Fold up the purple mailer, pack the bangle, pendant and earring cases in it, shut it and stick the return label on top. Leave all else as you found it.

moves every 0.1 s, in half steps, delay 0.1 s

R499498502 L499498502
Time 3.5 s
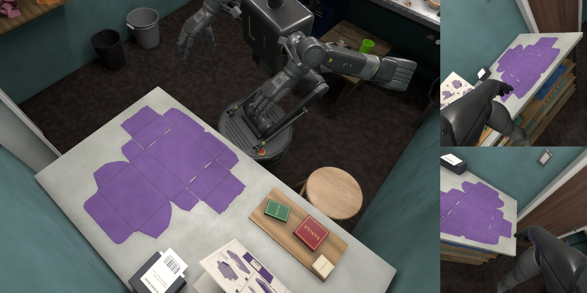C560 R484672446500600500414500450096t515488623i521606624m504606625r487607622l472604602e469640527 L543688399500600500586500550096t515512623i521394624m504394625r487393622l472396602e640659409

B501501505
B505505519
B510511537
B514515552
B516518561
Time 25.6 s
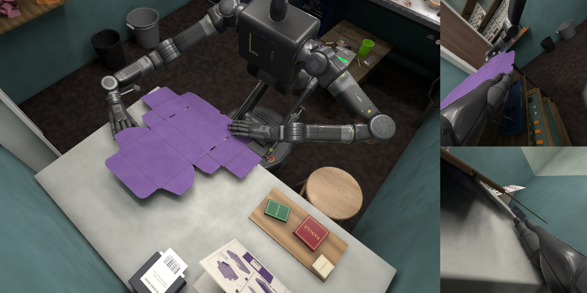C560 R410750403514582445540445427029t556604574i526643597m505653602r483645597l460621588e445721500 L536753404469595503584529454030t555396574i527356597m504346601r482354596l460377585e648711390

Lr500503503
Lm501501500
Lr500503503
Lm500501500r500503504
L502494501
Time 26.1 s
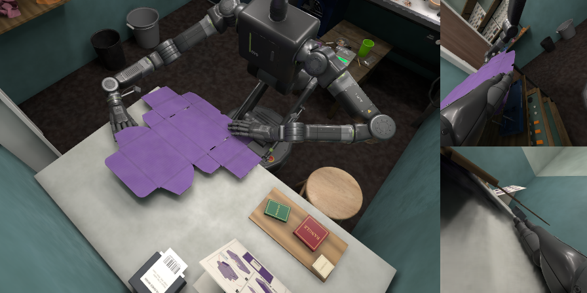C560 R411749402513582445540445427029t556604574i526643597m505653602r483645597l460621588e446720498 L536753404469595503584529454030t555396574i527356597m505347601r482355596l460377585e648711390

L502472501m499500501
L499446502
L487436509500494500500
L472444520502486501500r500499499
L451464532504474500500r500498498
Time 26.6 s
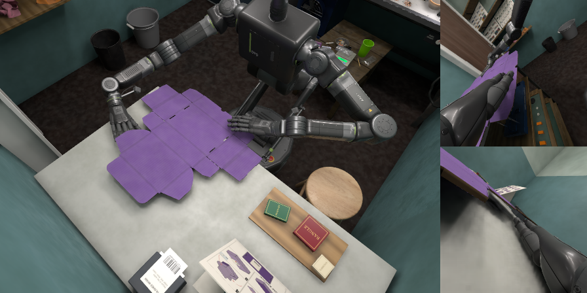C560 R411749402513582445540445427029t556604574i526643597m505653602r483645597l460621588e446720498 L535744404469595502585529456030t555396574i527357597m504347602r482357600l460377585e647709389

L435480541504466500500r500498498
L423488547504462502500
Rm499501499 L421492548505460503500
L421496548505458503500
L421498548505458503500
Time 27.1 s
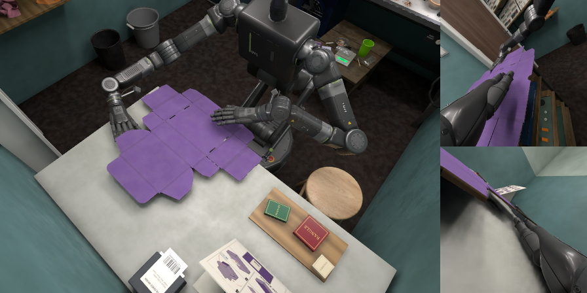C560 R410749402513582445540445427029t556604574i526643597m504654602r483645597l460621588e446720498 L516740415469595497594531487030t555396574i527357597m504347602r482355598l460377585e621731386

Rm500500499 L421496548505458503500
L422498549504460500500
R502498501 L423498547504460500500
Rm500500501 L423500547504460500500
Rm500499501 L427504544504462502500
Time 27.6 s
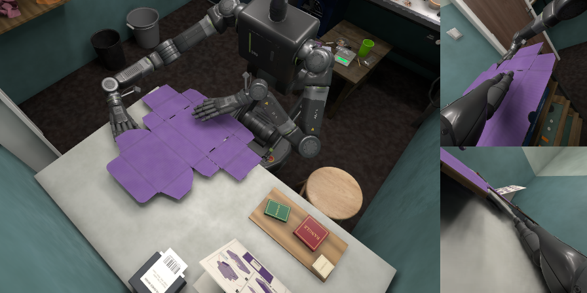C560 R410750402513582445540445427029t556604574i526643597m504654601r483645597l460621588e446721498 L496740426470595491593531522030t555396574i527357597m504347602r482355598l460377585e585746396

Rm500500501 L435512541504466502500e402518554
Re496496504 L459528529502478501500
L482544513500490500500
L498556504
Rm500501498 L503554499
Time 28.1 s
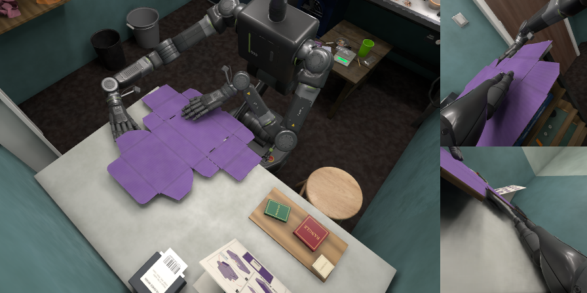C560 R410750402513582445540445427029t556604574i526643597m504654602r483645597l460621588e445720499 L487748431472595487587531537031t555396574i527357597m504345600r482355597l460377585e575751405

L503538499r500499499
L503524499502500496500
Ri500501499m500501498 L503516499m501504505
Rm500502497 Lm501505506
Lt502501500i501504505m501505507r500503503
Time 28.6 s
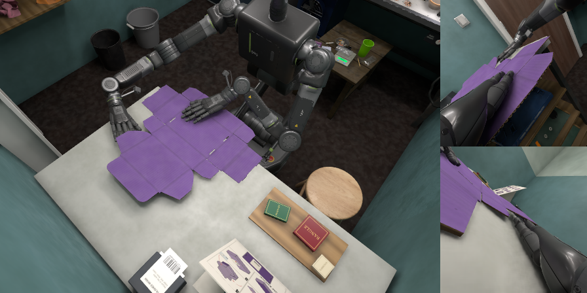C560 R410750402513582445540445427027t556604574i527642598m504651605r483645597l460621588e445720499 L486751431468594486586535537034t555396574i526353593m504342597r482352593l460377584e578753405

Ri500502498m500503497 Lm501506507
R514490489497496501500 Lt503501500i501505506m501508509
R534480468495488506500i500502498m500503496 Lt503501500i500506507m501509510r500505505
R544464452489482513500 Lm501508509l500501501
R532448453480482519500i501502498m500500499 Lt497499500i500506507m501508509l500501501
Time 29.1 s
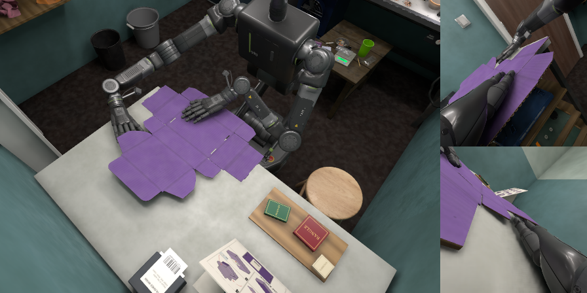C560 R415747397514581443547444432029t556604574i526643598m504654601r483645597l460621588e446719495 L486750431468593486586536537033t559398574i527355594m503344598r482354595l460377585e579753405

R513436464473486522500i502502497m500499501 L504516502i501506507m502508509
R497432474469490522500 Li501507508
R494428481469490522500 Lm503509510
R501428489469488522500l500499500 Lr501503504
R517428502475486519500 Li500507508m503510511r501504505
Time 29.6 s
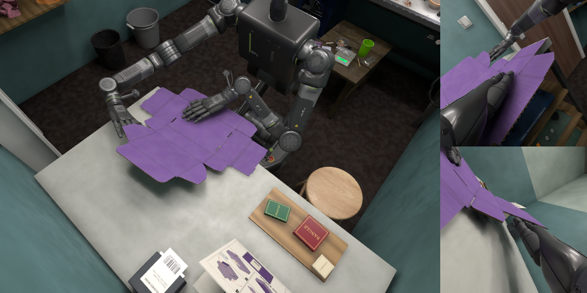C560 R416733390508568427562440450028t556604574i527642599m504653603r483645597l460621587e447716490 L487750431467593485585537538032t555396574i527355595m503344599r482354595l460378585e579753405

R535434520486486515500m500501498 Li500508508
R555452534501488512500i500504495m500501499l499504495e484522559 Lr501505506
R570472539516492508500i500503496e481520571 Li500508508m504511512r501505506
R578492545527496504500t499502498i500502498 Lm504511512r501505506
R576508549530500502500i500502498m500499501 Lr501506507
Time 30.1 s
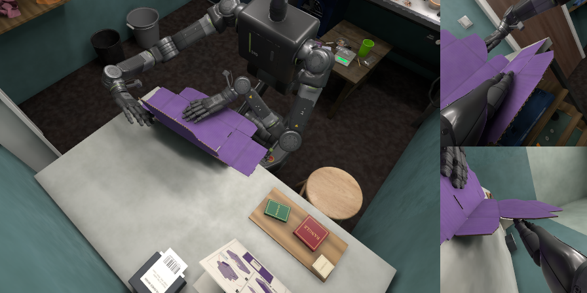C560 R428721397507569428573448456029t553604575i527644597m504654601r483645597l460621588e443719503 L486750431467593485585537538031t555396574i527356596m504346601r482355597l460378586e579753406

R566516555530502499500t501500498 Lm504511511
R557524560530504497500t501500498 Lm504510510
R549534560530504493500t505499499 Lm504510510
R546542556532504489500t504499500 Lm504511510
R543550553533504487500e496498545
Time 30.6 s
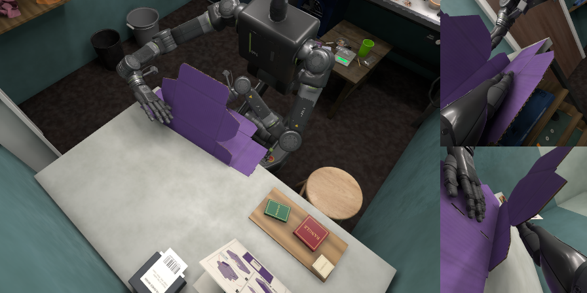C560 R442729412508585449569458441028t552606573i527645596m504653602r483645597l460621588e441721518 L486750431466593485585537538030t555396574i527357597m504346602r483356598l460378586e579753405

R540554551533502487500t506497501 Li500506507r500505505
R530544539525502490500t507497501 Lm504511511
R517524520513500495500t507497501 Lr500504505
R508510506 Li500505506
Rt511495502
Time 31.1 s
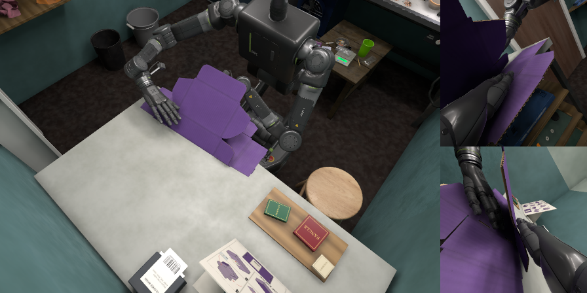C560 R447737420514592464565463433026t548607572i527645596m504653602r483645597l460621588e440720523 L486750431466593485585537538030t555396574i527357597m504347602r482355598l460378586e579753406

R504504500500498504500t514493503 Lr501506506
Rt512494503 Lr501507507
R504502497497496505500t513493503 Li500506506m505511511r501506506
R497484479487490509500t514493503 Li500505505r500503503
R489462454475484514500t515492503
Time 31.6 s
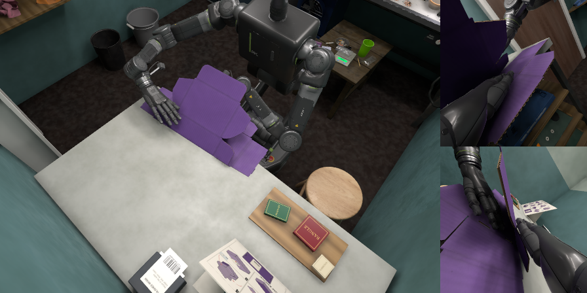C560 R447736419515591462566462435028t551606574i527645596m504653602r483645597l460621588e440721522 L486750431466593485585537538030t555396574i527357598m504347602r482356598l460378586e579753405

R482444437467480517500t514493502 Li500505504
R476440432465480516500t511494501 Li500505504
R467444428465484512500t509496499l500499500 Li499505505
R460454422465486507500 L503512504i499506506r500504504
R451472418469490505500t503499499 L504488502i499505505
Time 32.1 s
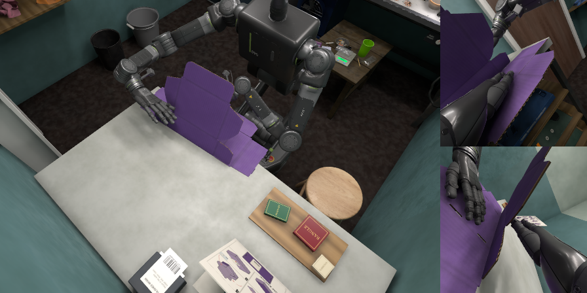C560 R440723402514579441578454457036t567598575i527645596m504653602r483645597l461619590e442718504 L486750431467593485585536538030t555396574i527357597m504346602r483355598l460378586e578753406

R447488418472492502500t500501499l499504495 L504460502505504489500i499506506
R444502446486498497500t492504499 L509430491502508496500i500504504
R445504484501502494500t489506499 L517408475498512508500i500499499m502507507r500498498e488464461
R446502532518506491500 L525408459496516518500i500496496m497495495r500497496e526464448
R448500564529510490500t494503500 L529420450495518524500i500496496m496493493r500497497e561470445
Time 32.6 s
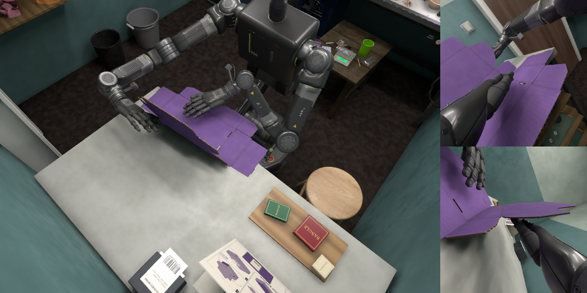C560 R428723391518573434577448464032t560602574i527645596m504653602r483645597l460620588e446710488 L488736428465593487587537533022t555396574i526361601m509358613r483358600l460378586e574748402

R449498580535512488500t498501500 L529430445495520529500i500497497m496493493r500498498e583476450
R450498582535512488500t499500500l500502497 L530434444495520529500i500498498m498494493
R450500582535512488500 L528434443492520530500
R449500584538512487500 L530434444492520530500
R449500584538510487500 L530436444494520530500m500499499
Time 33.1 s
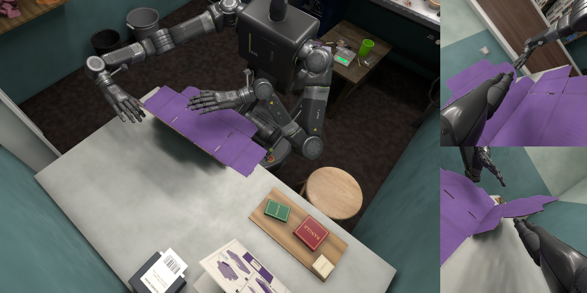C560 R414724413521588458567455441030t555604574i527645596m504653602r483645597l461620588e441702495 L495717413440580490578560515029t555396574i526357597m504347602r483355597l460378586e597740388

R452498579535510488500 L529438445495520529500
R469498554524506492500 L520456461497512521500
R490498524
L503496499
L500500500500500500500
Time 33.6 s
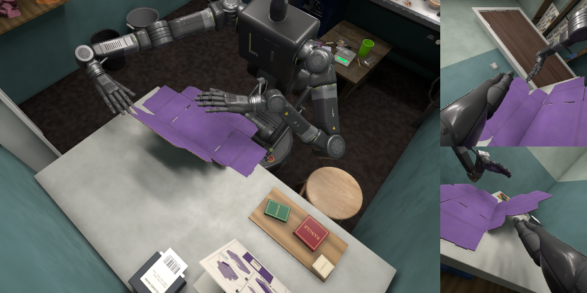C560 R407724424525593472562462431030t556604574i527645596m504653602r483645597l461620588e441693493 L498708405429570494570571506030t555396574i526357597m504347602r483355597l460378586e610735385

L501498503
hold
R504498502
hold
L502500501
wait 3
Lt503501500
Lt522518508i499503503m500503502r500501501
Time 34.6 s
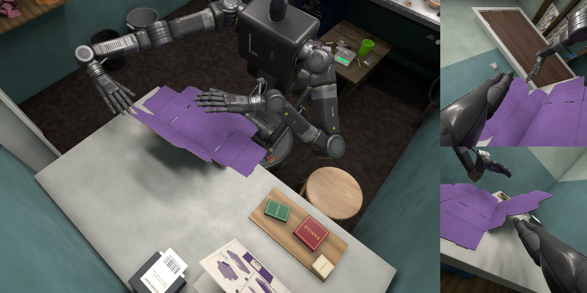C560 R407724424525593472562462431030t556604574i527645596m504653602r483645597l461621588e441693493 L498708406429570494570571506030t556397574i526357597m504347602r483355597l460378586e610735385

Lt530549524i497508507m500507505r501503502l501499499
L504498502t512582537i495511509m500517506r503505504l505498499
Lt470600533i496510506m500516503r504511505l507498498
Lt437591511i498506503m500510500r504507503l507499499
Lt445558495m500505499r502504501
